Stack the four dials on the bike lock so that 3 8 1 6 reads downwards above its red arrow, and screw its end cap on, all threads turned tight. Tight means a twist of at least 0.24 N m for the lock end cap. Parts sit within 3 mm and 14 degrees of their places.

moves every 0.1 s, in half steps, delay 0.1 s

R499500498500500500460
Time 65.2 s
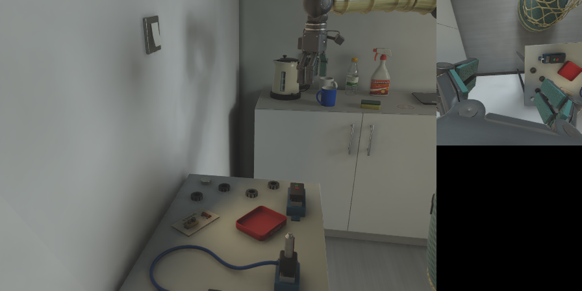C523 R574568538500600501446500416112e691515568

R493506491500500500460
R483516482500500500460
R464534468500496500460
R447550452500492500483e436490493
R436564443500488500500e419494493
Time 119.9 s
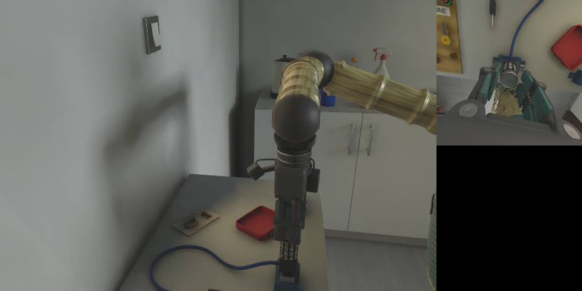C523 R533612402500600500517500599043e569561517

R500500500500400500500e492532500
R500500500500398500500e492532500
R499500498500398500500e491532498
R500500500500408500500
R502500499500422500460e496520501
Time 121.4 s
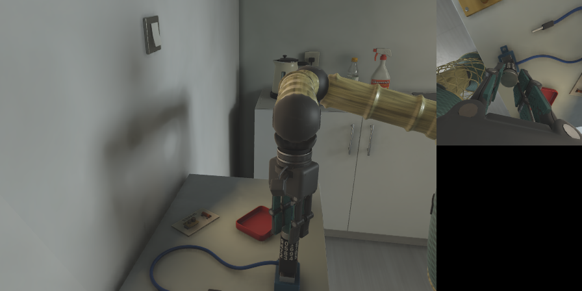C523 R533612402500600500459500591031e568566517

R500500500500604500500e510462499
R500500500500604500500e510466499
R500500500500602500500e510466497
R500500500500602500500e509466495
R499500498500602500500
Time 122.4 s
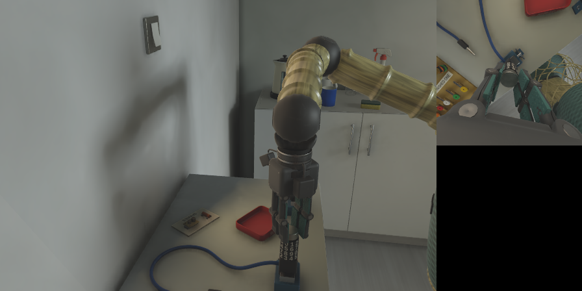C523 R533612402500600500600500502031e575543515

R499500498500606500500e519450484
R499500498500608500500e520448482
R499500498500608500500
R498500499500606500500e522444475
R498502499499608498500e522448475
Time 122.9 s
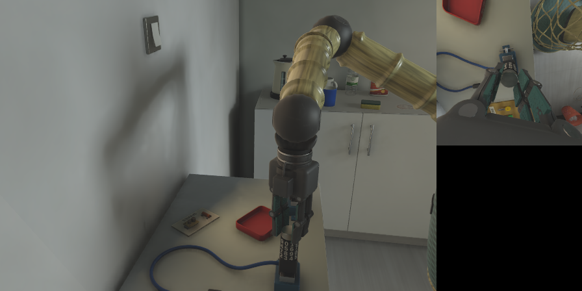C523 R533612402500600500554500416031e581529510

R498502499499610498500e527444470
R498502499500610500500e530442465
R498502499500612500500e531442462
R499502498500612500500
R499502498502616499500e537436448
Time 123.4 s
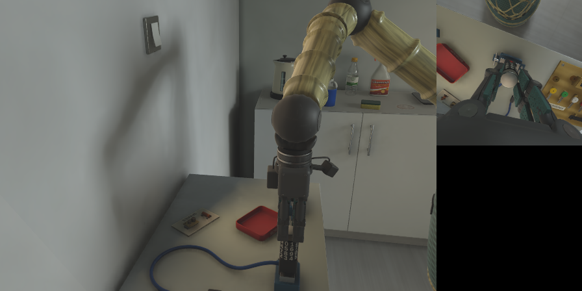C523 R533612402500600500452500412031e590511499

R499502498502614499500
R500502500502616499500e542438434
R500502500502618499500
R500502500502618499500e545444421
R500502500502608499500
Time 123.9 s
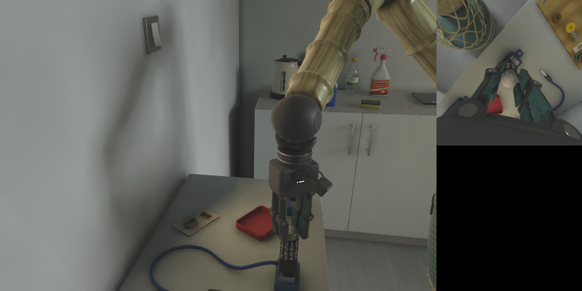C523 R533612402499600500400499504031e601495482

R500502500501586498500e532464435
R500502500501560498500
R500502500501528498500
hold
hold
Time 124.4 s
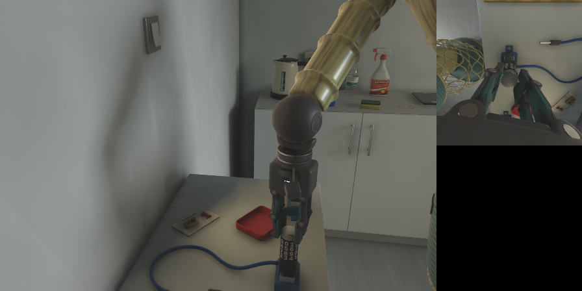C523 R533612402499600500413500549031e607489471

R500502500501498498512
hold
hold
R500500500500500500500
R500498500500496500500
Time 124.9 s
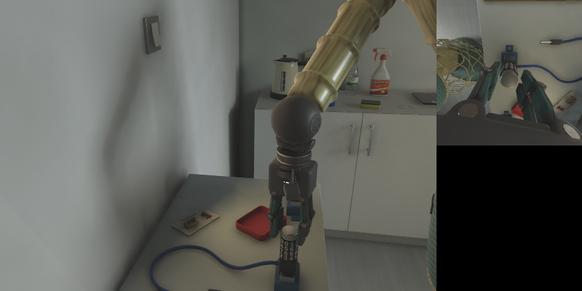C523 R533612402500600500412500548043e607489471

R500498500500474500500e487514527
R500500500500446500500
R500502500500416500500e464536564
R500500500500394500500
R500500500498384499500e453558577
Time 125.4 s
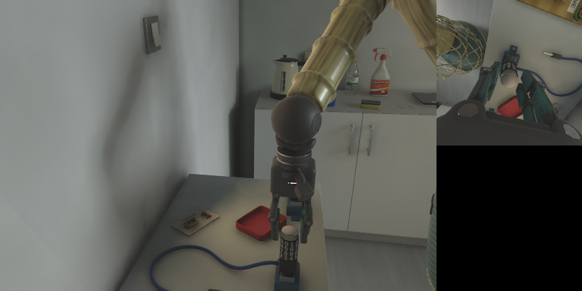C523 R533612402500600501401500490043e600497484

R500500500498382499500e452564575
R500500500500386500500e456564564
R499500498500384500500e458566557
R499500498500386500500e460566551
R500500500500386500500
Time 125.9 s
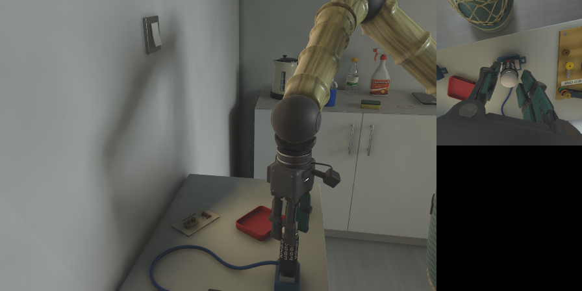C523 R533612402500600500455500411043e588515502

R500500500500388500500e468562540
R501500498500390500500
R500502500500390500500e471562531
R500500500500392500500e471564529
R500500500499394498500
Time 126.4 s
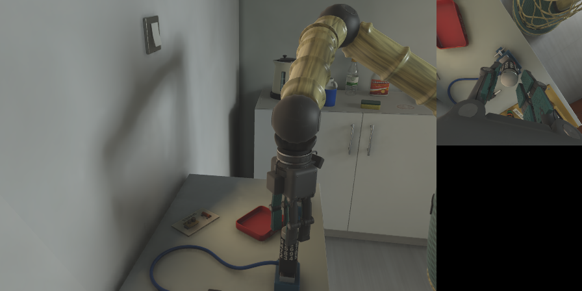C523 R533612402500600500556501417043e579532511

R500500500500394500500e478554519
R500502500500394500500
R500502500500392500500e481552514
R499500498500394500500e480552512
R501500498500394500500e482550509
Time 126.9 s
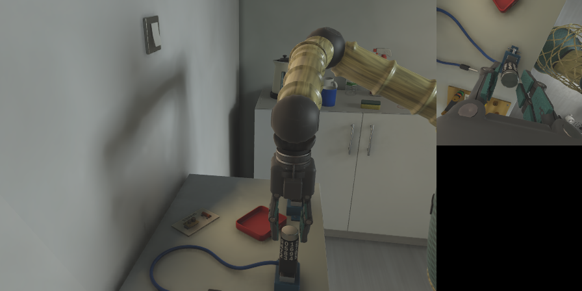C523 R533612402500600500600500504043e574546515

R502500499500394500500e486544510
R500500500500396500500e487542506
R500500500500398500500e487542504
R500500500500400500500e489538505
R500500500500398500500e490534503
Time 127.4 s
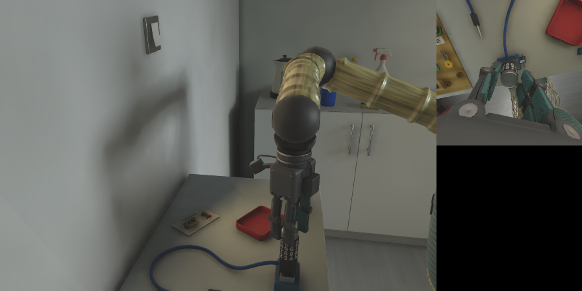C523 R533612402500600500551500586043e570558517

R500500500500400500500e490536501
R500500500500398500500e490536501
R500502500500398500500e492532500
R500500500500398500500e491532498
R499500498500398500500e491532498
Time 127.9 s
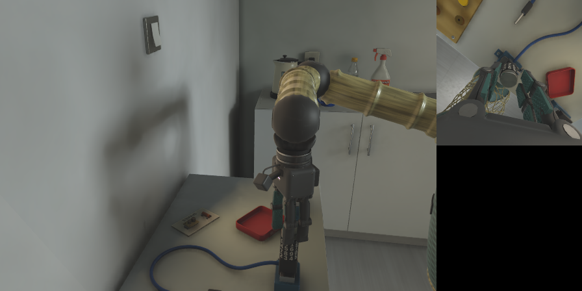C523 R533612402500600500450500586043e568567517

R500500500500408500500e493526498
R502500499500424500460
R500500500500452500460e498512501
R500500500500482500460
R498500501500498500490
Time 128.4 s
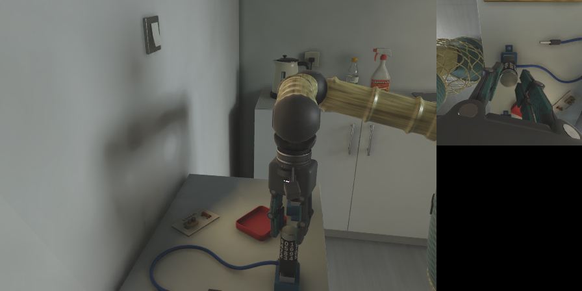C523 R533612402500600500411500545031e567572517

R498500501500500500490
R498500501500520500490e499498498
R498502501500550500500
R498502501500576500500e504480499
R498502501502594499500e507474502
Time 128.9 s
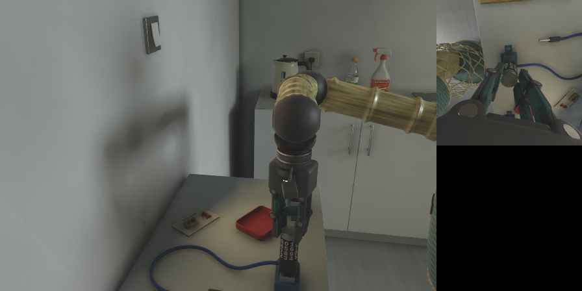C523 R533612402500600500430500571031e567569517

R498502501502602499500e506472498
R500502500500604500500
R500502500500604500500e510462499
R500502500502602499500e508468498
R500502500502602499500e507468494
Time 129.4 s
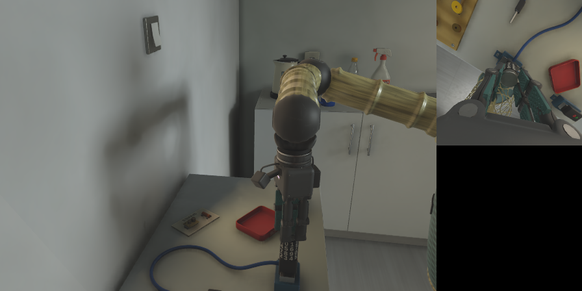C523 R533612402500600500519500598031e569561517

R499502498502602499500
R499502498502602499500e511460495
R499502498502602499500
R499502498502604499500e512458492
R499502498502606499500
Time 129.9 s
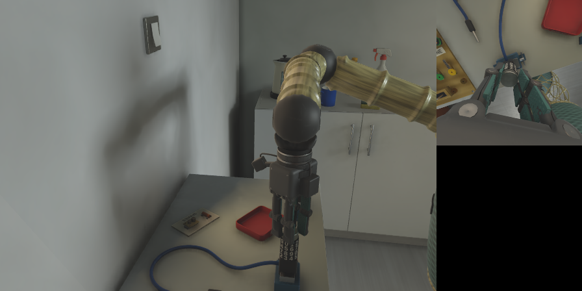C523 R533612402499600500592501539031e573549516

R499502498501606498500e515454487
R499502498501606498500e515456487
R499502498499604498500e515456486
R499502498499608498500e518450483
R498502499499608498500e519448480
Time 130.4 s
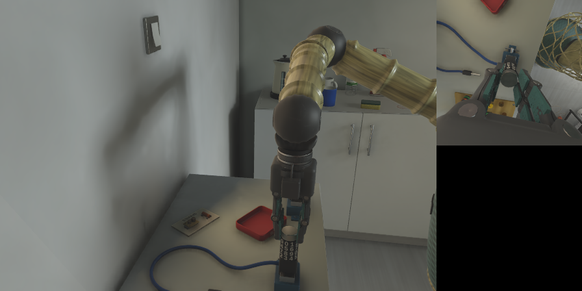C523 R533612402499600500587501451031e578536513

R498502499499606498500e521450478
R498502499499606498500e522448475
R498502499499608498500e525444472
R498502499499612498500e526442468
R498502499500612500500e529442463
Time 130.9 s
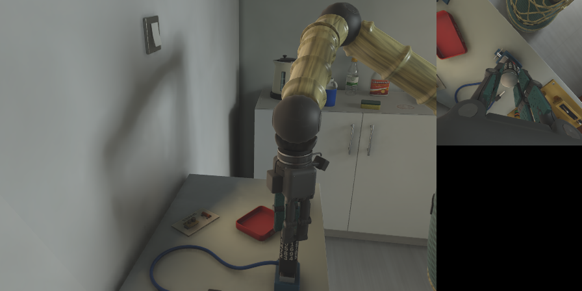C523 R533612402500600500492500400031e585520505

R498502499500612500500e534440457
R499502498500616500500e536436451
R500502500502616499500
R500502500502618499500e542436436
R500502500502616499500
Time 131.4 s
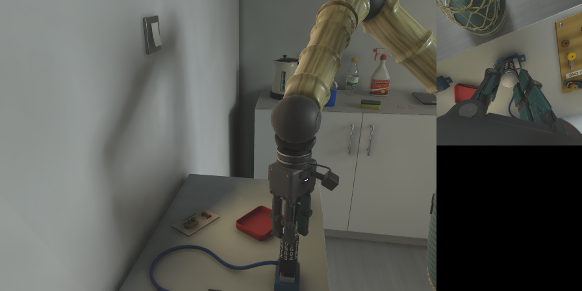C523 R533612402500600500408500462031e595503492

R500502500502618499500e545442421
R500502500502608499500
R500502500502586499500e532464435
R500502500501556498500
R500502500502528499500
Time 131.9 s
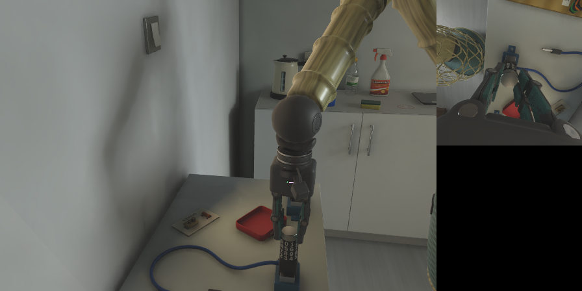C523 R533612402500600500409500541031e605491476

hold
hold
R499502498500504500523
hold
hold
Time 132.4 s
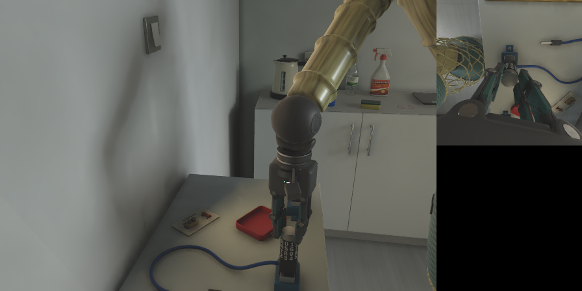C523 R533612402500600500412500547034e605491474

R500500500
R500498500500502500532
R500488500500500500500
R500474500
R500454500e518488512
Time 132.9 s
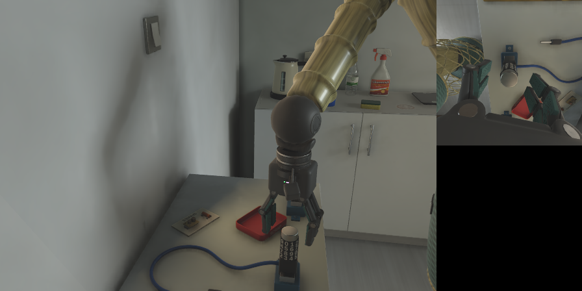C523 R533611402500600500412500548086e607490474

R500440500e521486515
R500436500e522486513
R500442500e522486511
R500456500e516490506
R500472500e509494504
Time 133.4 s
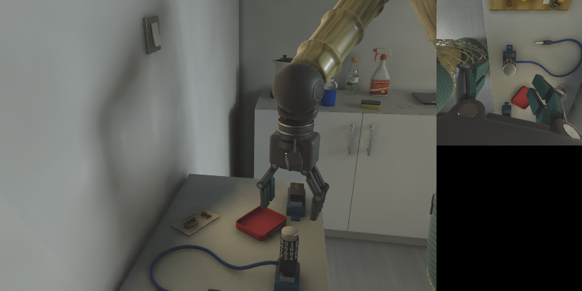C523 R533595402500600500412500548086e612486477

R499488498
hold
hold
hold
hold
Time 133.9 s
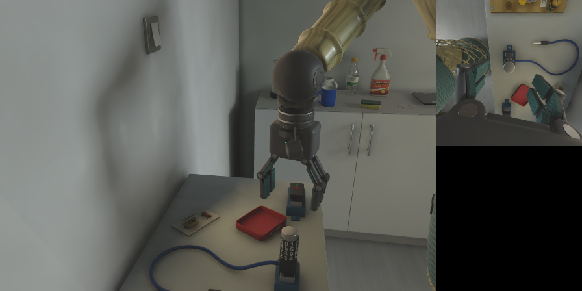C523 R533593402500600500412500548086e613486477

hold
hold
hold
hold
hold
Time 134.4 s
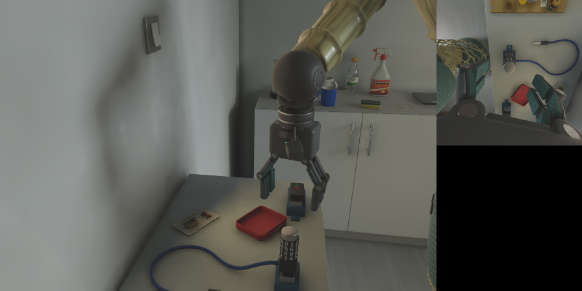C523 R533593402500600500412500548086e613486477

hold
hold
hold
hold
hold
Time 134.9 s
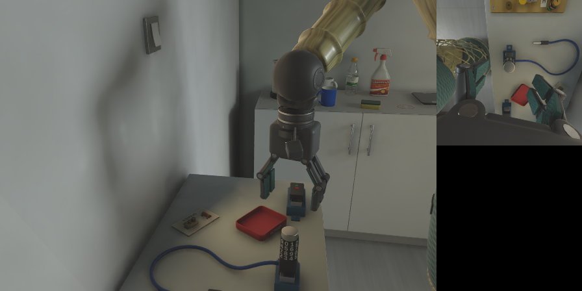C523 R533593402500600500412500548086e613486477

done
